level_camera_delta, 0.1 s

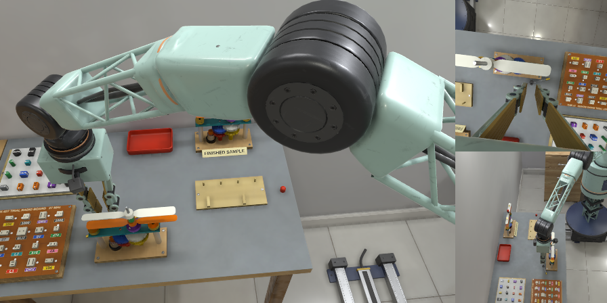R -297 784 460, 1 100 -1, -100 1 -7, 25. Base. Camera 879, 0 78 63, 100 -1 0

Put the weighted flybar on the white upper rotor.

R499528501501498501500 B500500500
